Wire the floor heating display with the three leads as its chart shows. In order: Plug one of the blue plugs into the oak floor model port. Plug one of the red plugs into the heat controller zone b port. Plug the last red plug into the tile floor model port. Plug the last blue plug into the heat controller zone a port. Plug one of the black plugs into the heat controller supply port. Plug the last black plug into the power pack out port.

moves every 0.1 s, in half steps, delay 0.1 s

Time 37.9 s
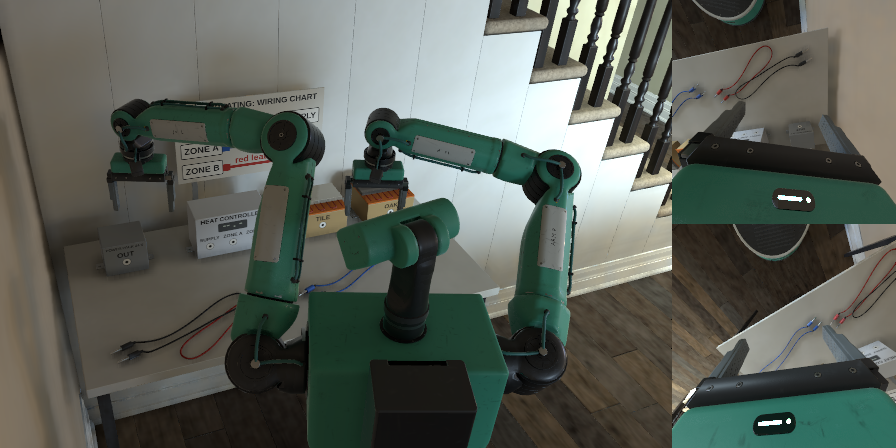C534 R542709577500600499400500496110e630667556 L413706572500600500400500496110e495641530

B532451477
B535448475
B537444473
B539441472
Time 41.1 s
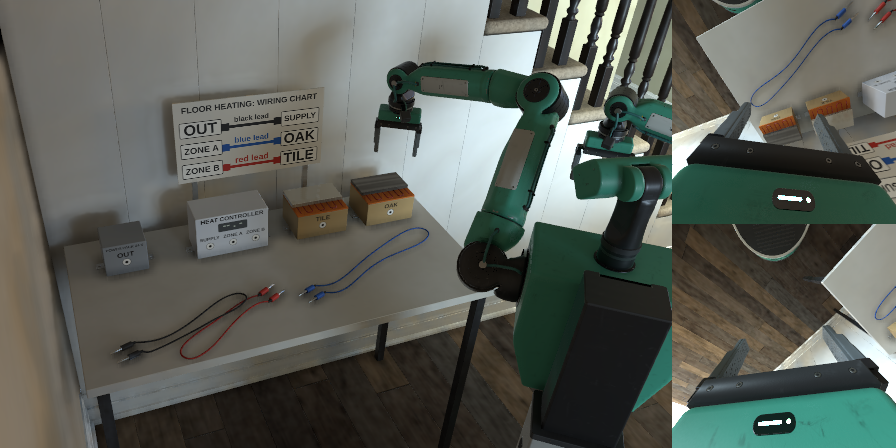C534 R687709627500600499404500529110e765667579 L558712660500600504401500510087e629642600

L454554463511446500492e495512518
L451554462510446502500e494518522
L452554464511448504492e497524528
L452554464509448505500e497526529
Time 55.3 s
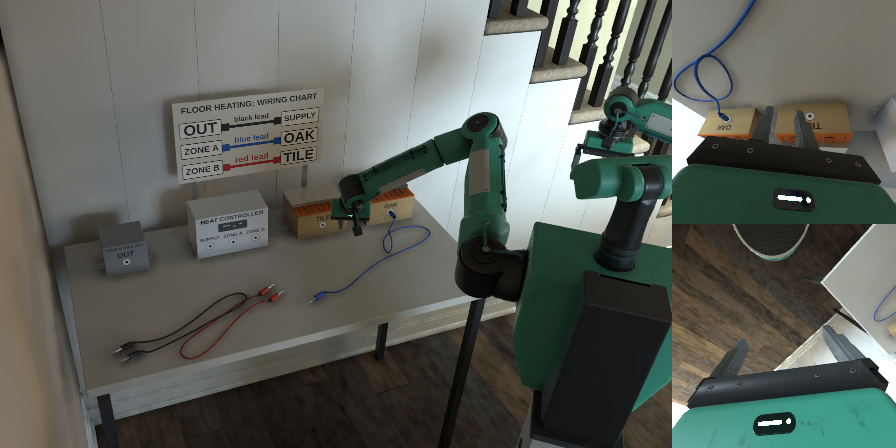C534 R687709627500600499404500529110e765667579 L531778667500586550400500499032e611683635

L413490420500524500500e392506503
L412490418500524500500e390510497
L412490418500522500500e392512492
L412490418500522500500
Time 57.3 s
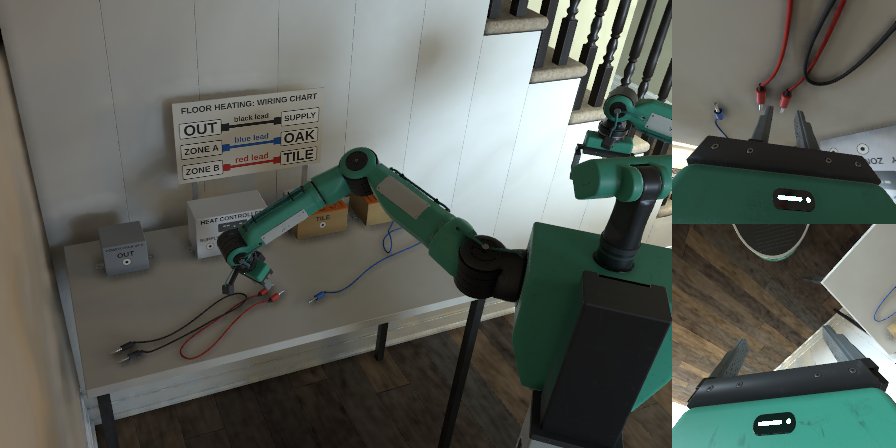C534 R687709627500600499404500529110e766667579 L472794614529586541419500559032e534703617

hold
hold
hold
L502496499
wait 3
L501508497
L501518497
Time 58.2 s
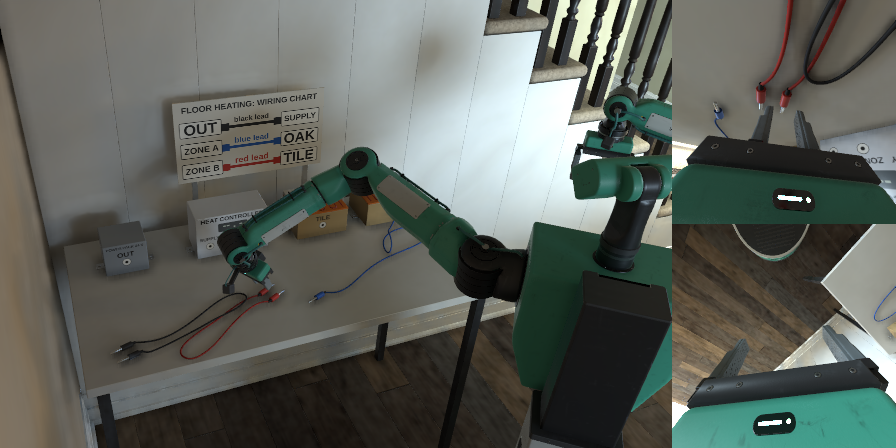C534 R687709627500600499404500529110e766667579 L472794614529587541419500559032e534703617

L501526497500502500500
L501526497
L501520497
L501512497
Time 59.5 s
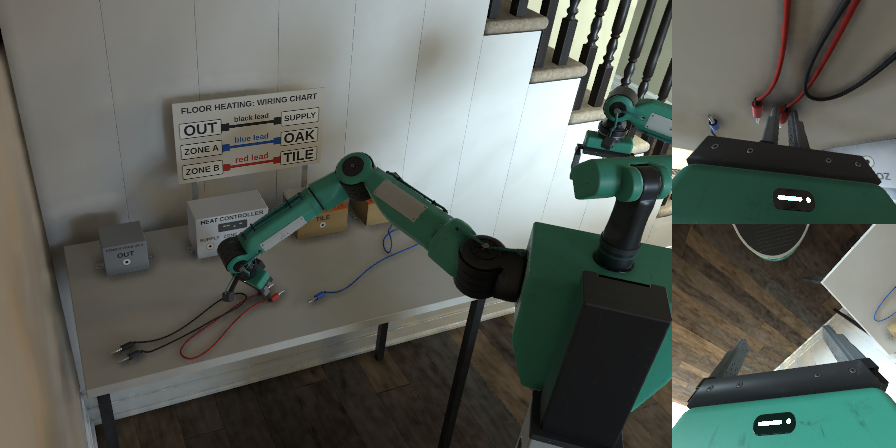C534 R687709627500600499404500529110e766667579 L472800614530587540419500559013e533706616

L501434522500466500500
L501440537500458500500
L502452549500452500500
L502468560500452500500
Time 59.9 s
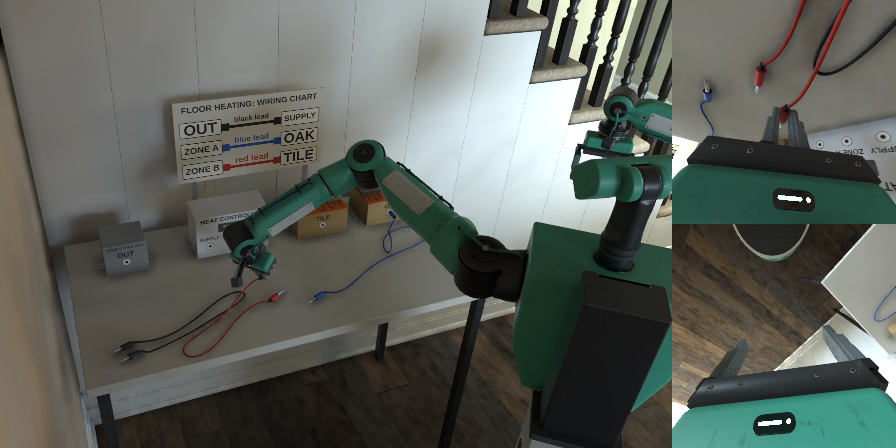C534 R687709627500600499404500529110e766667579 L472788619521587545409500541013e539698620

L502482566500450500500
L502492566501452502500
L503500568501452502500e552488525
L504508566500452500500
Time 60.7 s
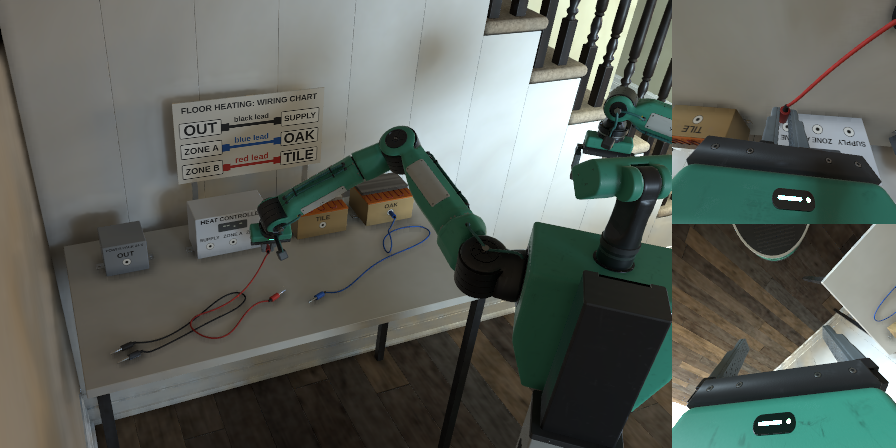C534 R687709627500600499404500529110e766667579 L473787646487587548404501473013e560694631

L498524512500488500500
L500512504
hold
L501498497
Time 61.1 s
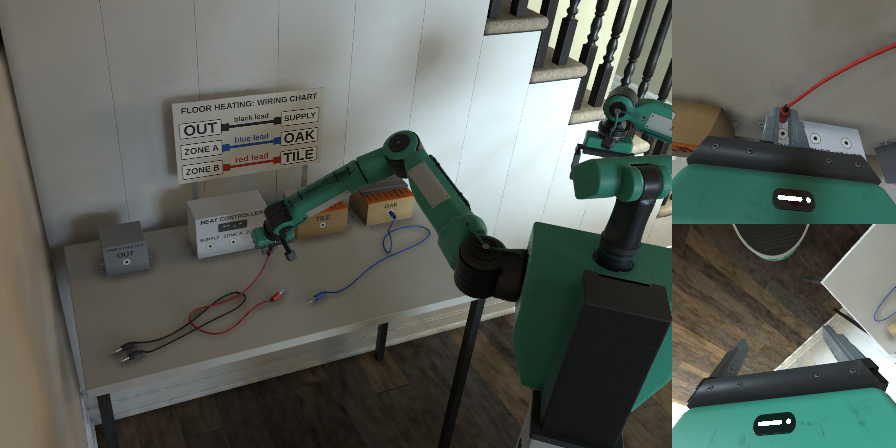C534 R687709627500600499404500529110e766667579 L472793651481587546408500460013e562698633

hold
hold
hold
hold
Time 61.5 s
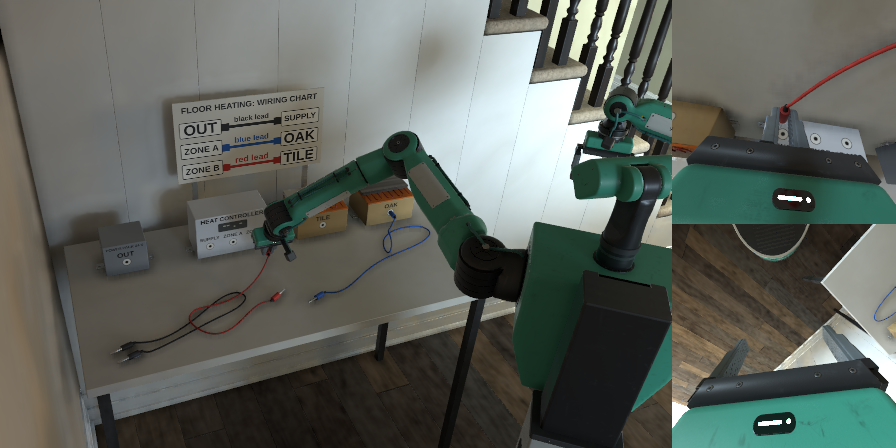C534 R687709627500600499404500529110e766667579 L472793651481587546408500461013e562698633

L494498502
L487496510501500502500e490506498
L482496514e488506497
L483496516e488508497
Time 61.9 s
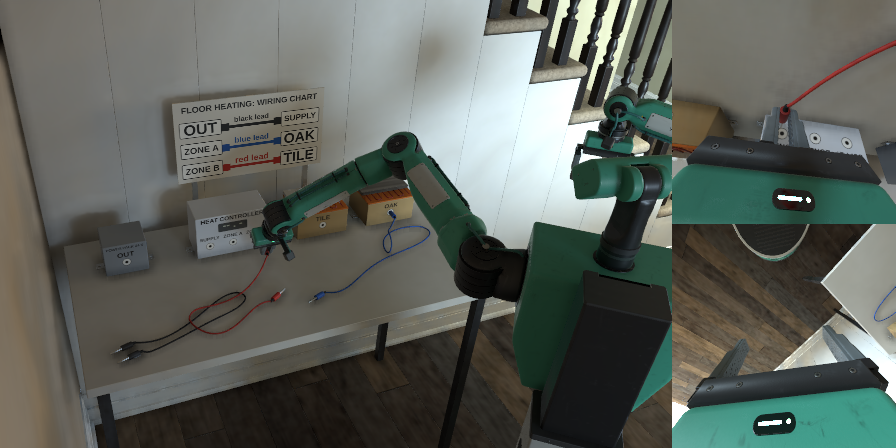C534 R687709627500600499404500529110e766667579 L470793652480587546408500461013e561699632

L485498515
L490498517
L493496518501500502500
L494496516
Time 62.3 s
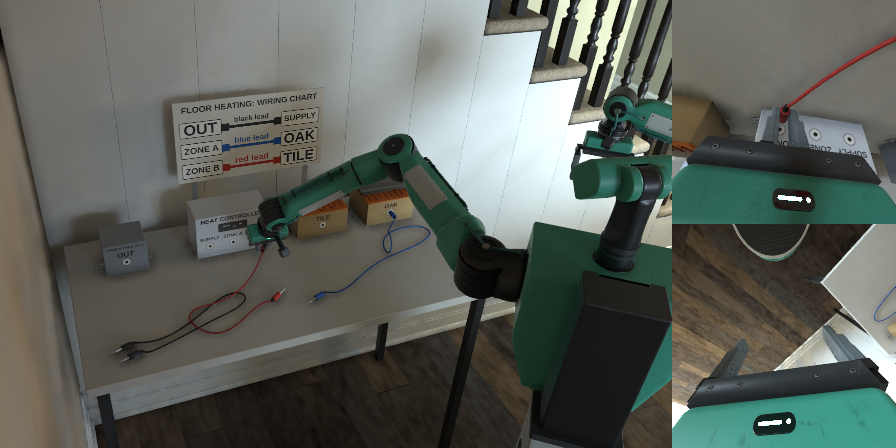C534 R687709627500600499404500529110e766667579 L467793656480586546408500461013e559700632

L493496518
L490496522
L488496527
L489496529
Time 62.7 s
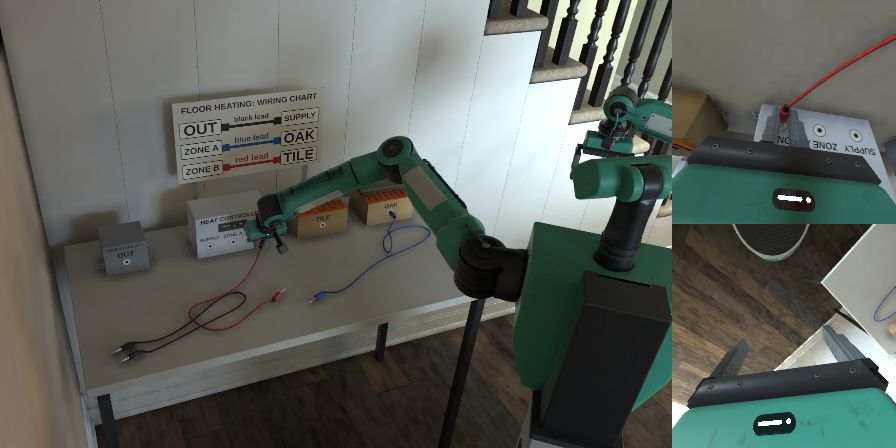C534 R687709627500600499404500529110e766667579 L466793659480586546408499461013e558702632

L490498526
L488498527
R500500500 L491498519
hold
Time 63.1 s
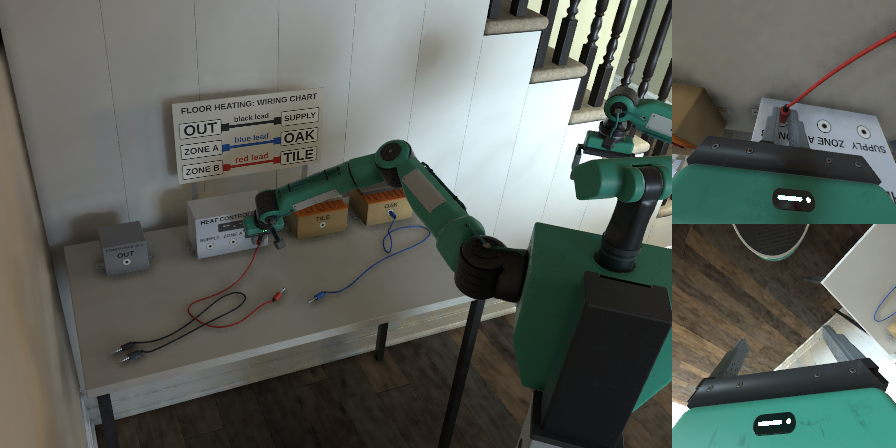C534 R687709626500600499404500529110e765667579 L464793664480587546408500461013e557704632

hold
hold
L500496504
L503496497503498503519
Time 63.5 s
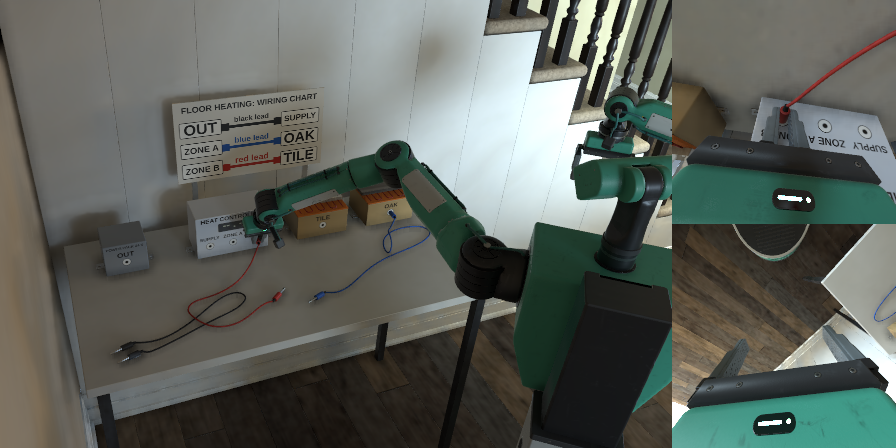C534 R687709626500600499404500529110e765667579 L464793664481587545408500461013e557705632

Le500492500
L502496495
hold
L504492494
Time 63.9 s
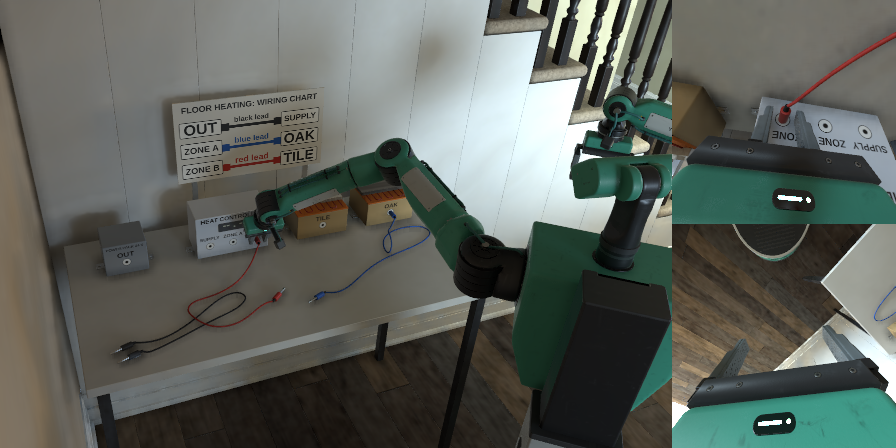C534 R687709627500600499404500529110e766667579 L464793664480586546408499460032e557703632

L506478489
L511462476500502500500
L521444447500516500500
L532436419500530500500e500448489
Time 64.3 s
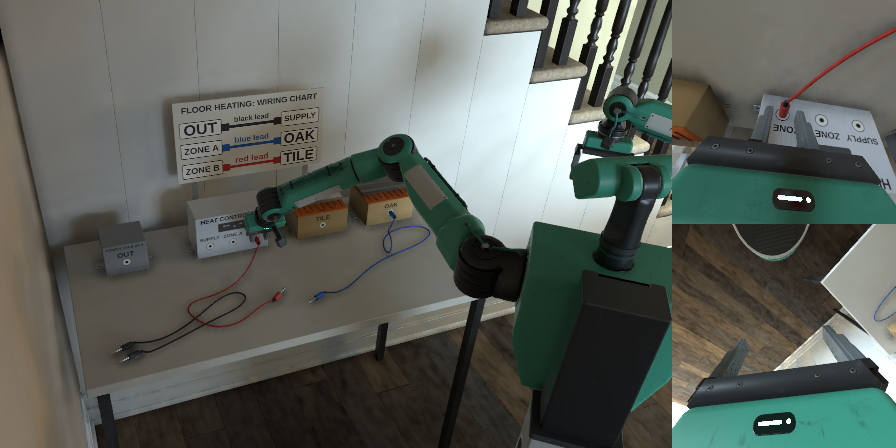C534 R687709627500600499404500529110e766667579 L465788661480586546408499462032e559700632

L537450395499540498500e486450482
L540474385499544498500e473466479
L539486379499548498500e466478477
L539490379499548498500
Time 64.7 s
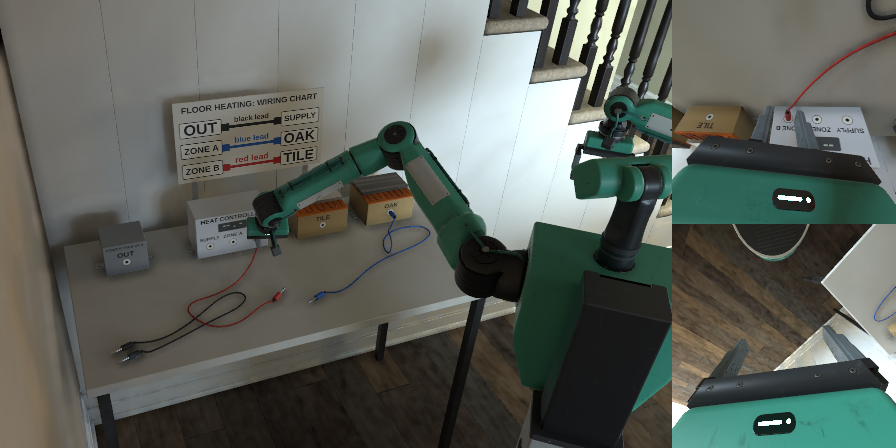C534 R687709627500600499404500529110e766667579 L472780642492586550401499485032e557690629

L539498379499546498500
L539512383499546498500
L530544409499544498500
L521570439500540500500
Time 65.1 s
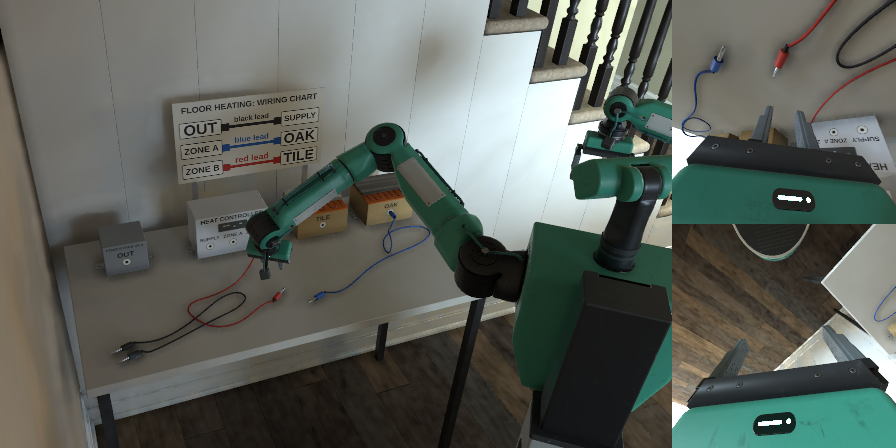C534 R687709627500600499404500529110e766667579 L480781615511587548403499523032e549689624

L512568467500530500500e457534481
L505542487500518500500
L505518496500508500500
L503506497
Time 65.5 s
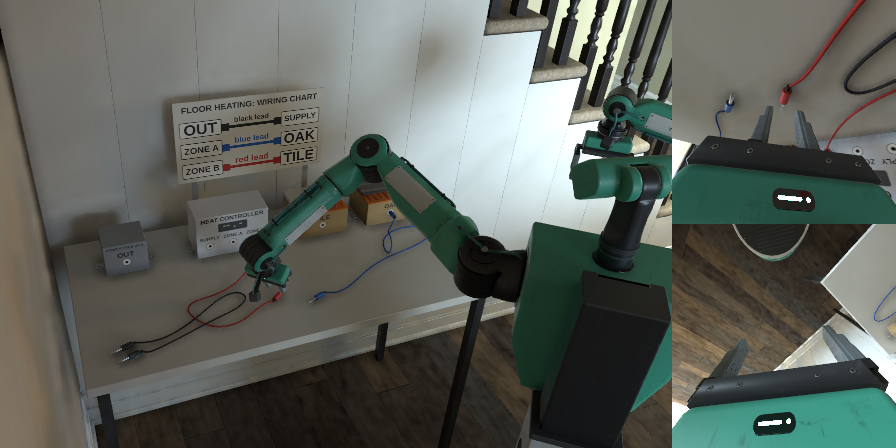C534 R687709627500600499404500529110e766667579 L482793610520587546409500540032e541695621

hold
hold
hold
hold
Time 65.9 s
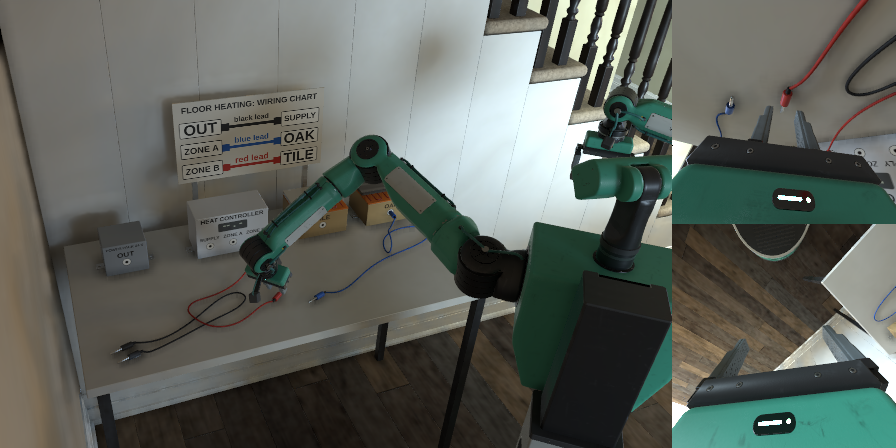C534 R687709627500600499404500529110e766667579 L482794610520587546409500541032e540696620

L500506496500502500500
L499518494500504500500
L498526494
L498528496499502498500
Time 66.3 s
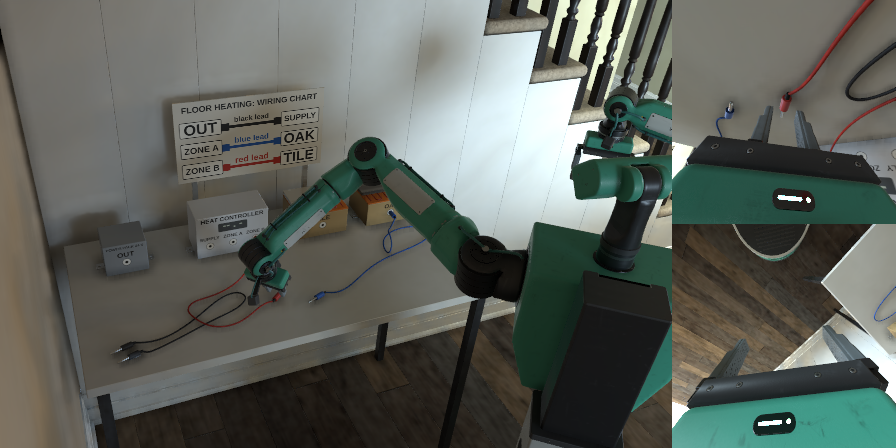C534 R687709627500600499404500529110e766667579 L482796609521587545409500542032e539697620

L501522497
L503516497
hold
L501500497503500501468
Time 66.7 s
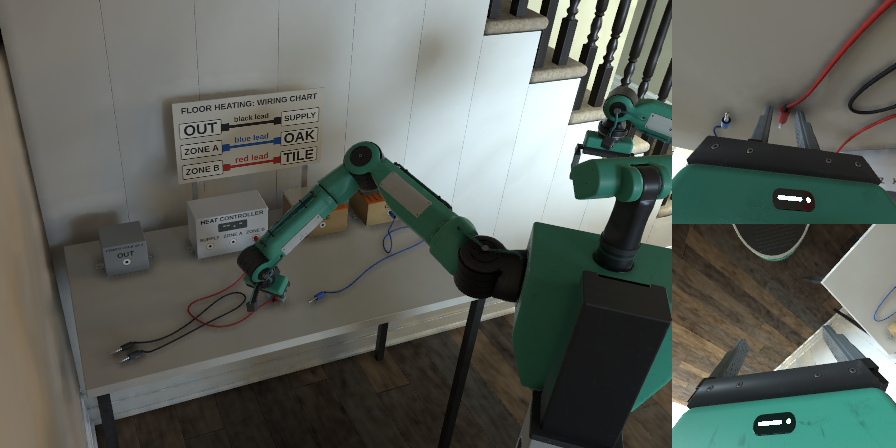C534 R687709627500600499404500529110e766667579 L482801609522587544410501543032e537700619

hold
L501498497500500500500
hold
L502494499
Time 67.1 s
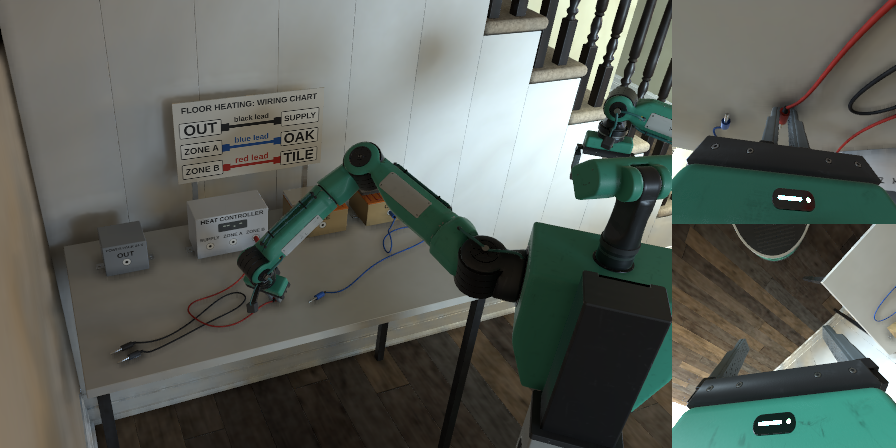C534 R687709627500600499404500529110e766667579 L482801609522587545410500543013e537700619

L502476499
L502454499
L503424503500490500500
L510404513500480500500
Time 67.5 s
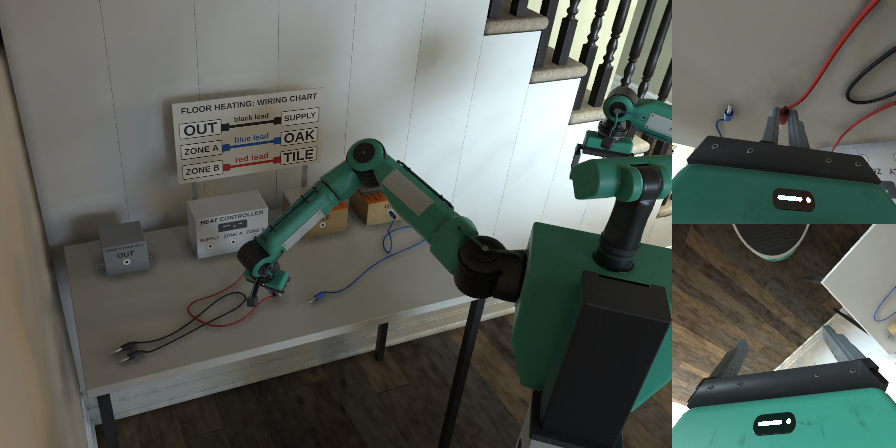C534 R687709627500600499404500529110e766667579 L482795609521587545409500542013e539698620

L525406537500474500500
L541424561500472500500
L556454578500470500500e597454534
L564480588500470500500
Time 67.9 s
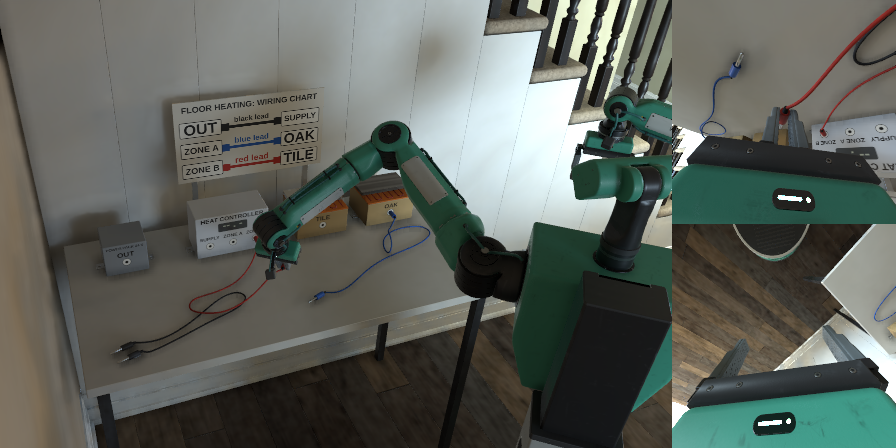C534 R687709627500600499404500529110e766667579 L486779616513587548404500527013e553688626

L565494590502470499500
L566498592500470500500
L564500588500472500500e603488521
L567500589500472500500e605490516
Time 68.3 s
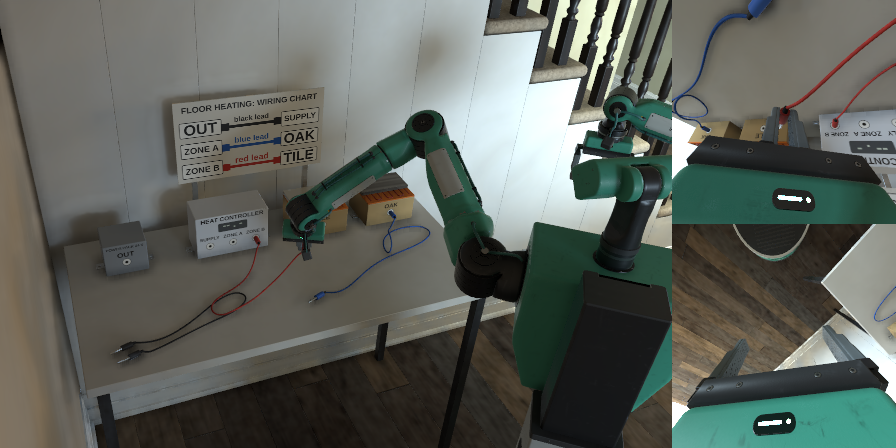C534 R687709627500600499404500529110e765667579 L501777638501587549400500502013e574683632

L567498591500470500500e607494511
L567502589500470500500e605502507
L564512588501472502500e596510505
L555526583501472502500e580522505
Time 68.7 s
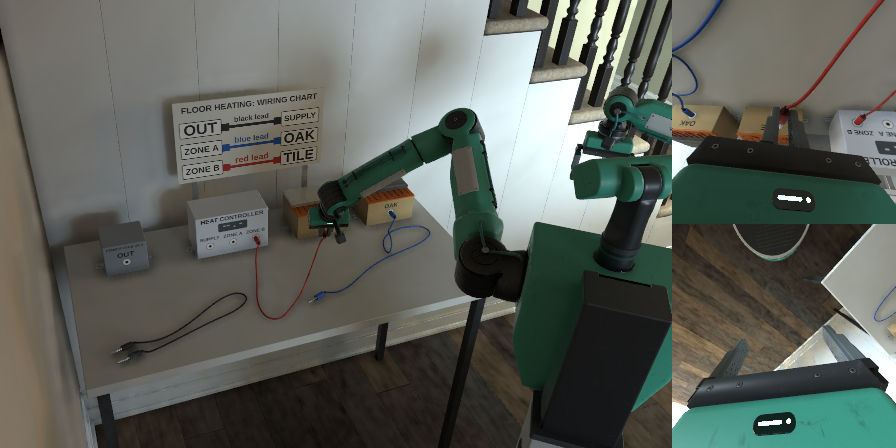C534 R687709627500600499404500529110e765667579 L515778658491587549402500480013e596681635

L540548568500472500500e556538509
L526564550500476500500e532550513
L512556528500484500500
L503538512
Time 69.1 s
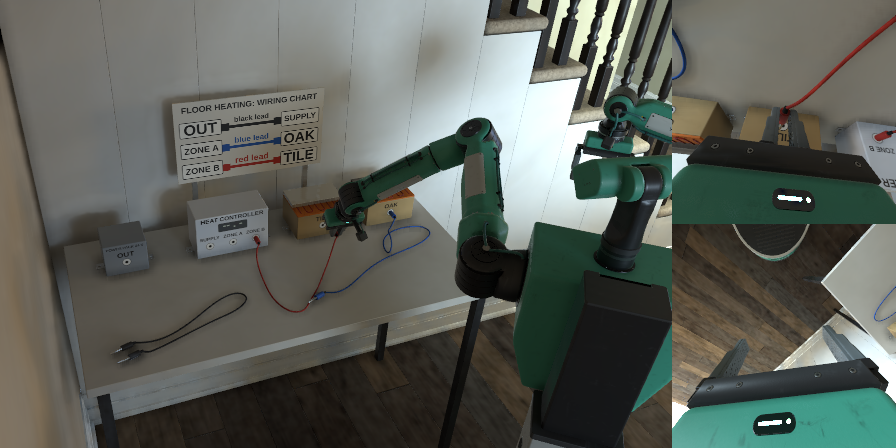C534 R687709627500600499404500529110e765667579 L522787670482587546407500464013e608688636

L500516500
L501504497
hold
hold
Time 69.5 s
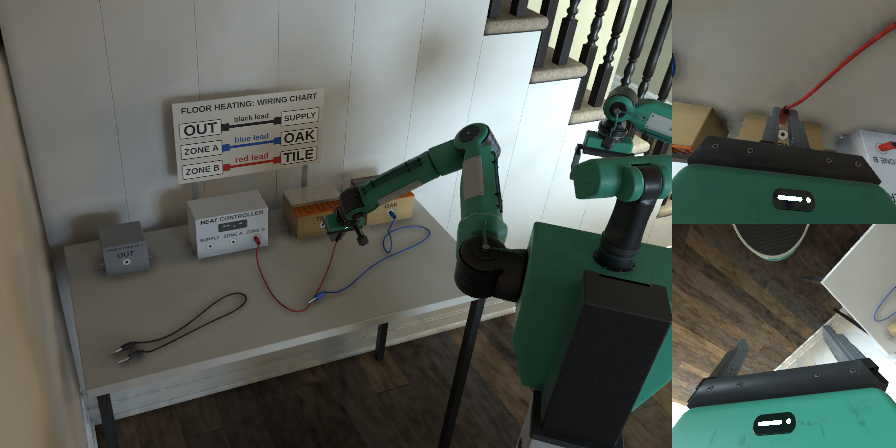C534 R687709627500600499404500529110e765667579 L523793672481587546408500461013e609692638

L501498497
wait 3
L493496503503498501500
L486496508
L481498512
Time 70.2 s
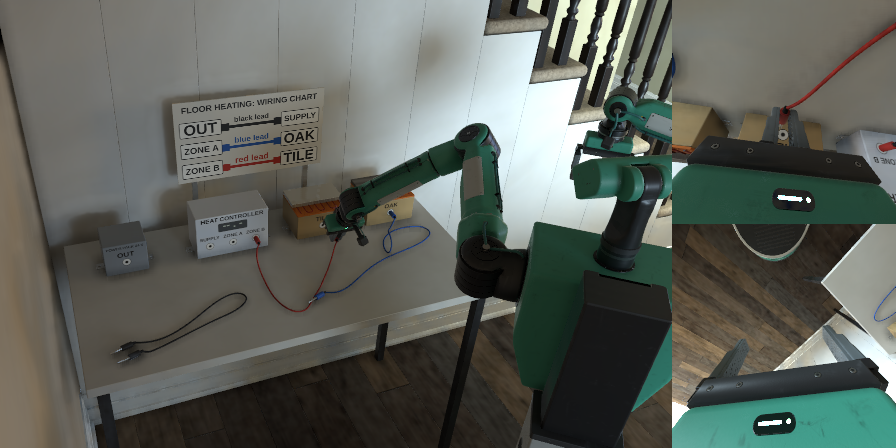C534 R687709627500600499404500529110e765667579 L522793673481587546408500461013e608692638

L481498512501498502500
L487498514
L491496515
L493496514e487502501
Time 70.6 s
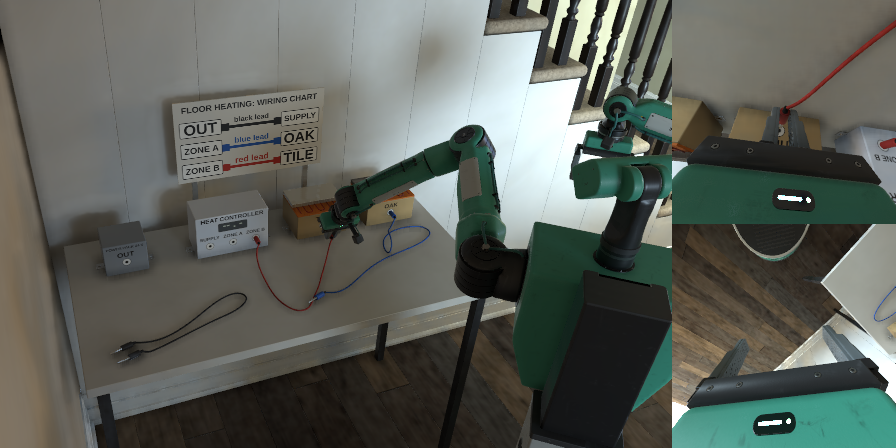C534 R687709627500600499404500529110e765667579 L518793676480586546408500460013e606694638

L494496516
L491496519
L491498524
L487498525
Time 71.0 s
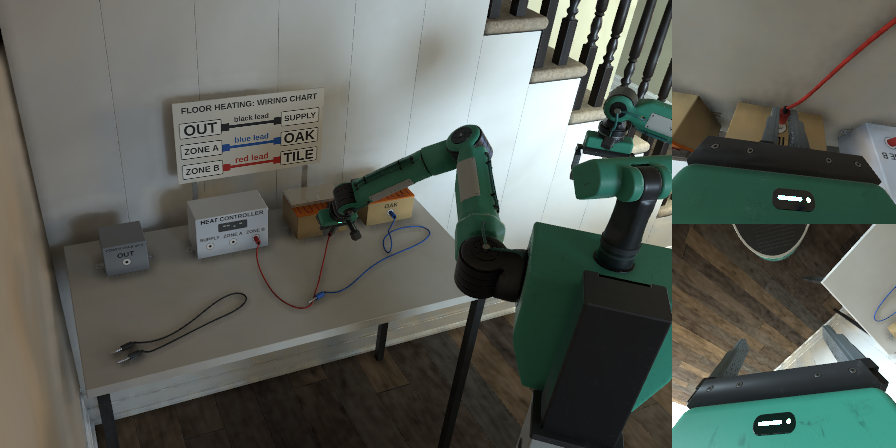C534 R687709627500600499404500529110e765667579 L517793680480586546408500460013e604694638

L486498528
L488498527
L486498528
L489498520
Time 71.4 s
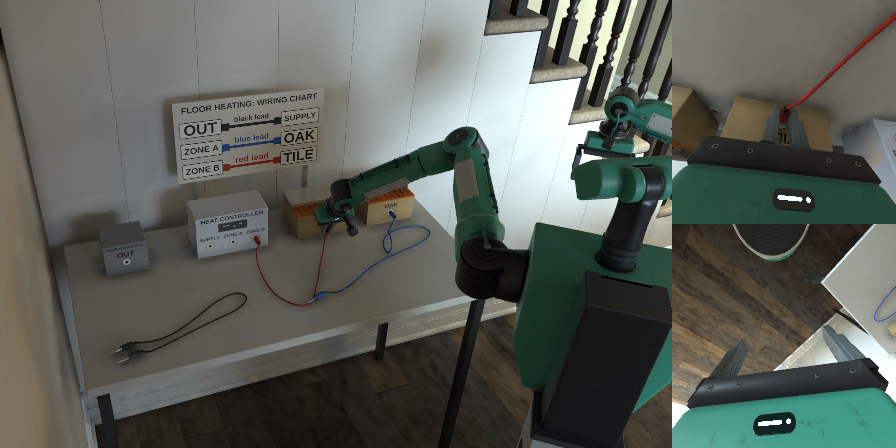C534 R687709626500600499404500529110e765667579 L515793684480587545408500461013e601696639

L492496512
hold
hold
L497496503
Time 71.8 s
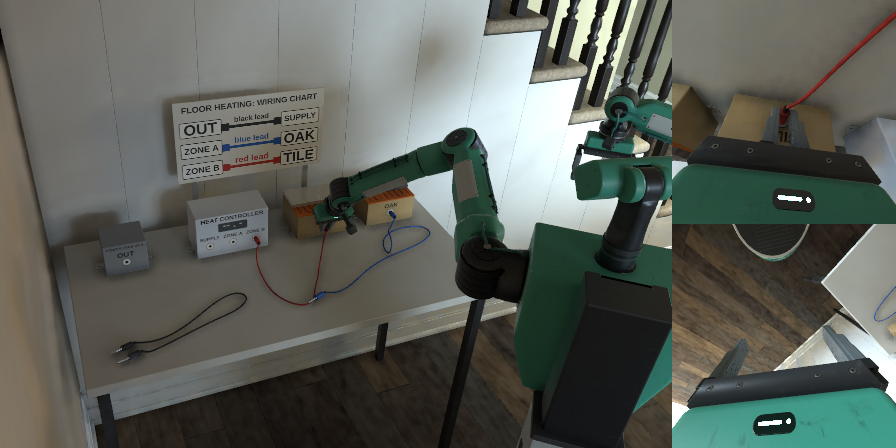C534 R687709626500600499404500529110e765667579 L514793685481587545408500460013e601696639

L500496496505500502519
hold
hold
L502494495
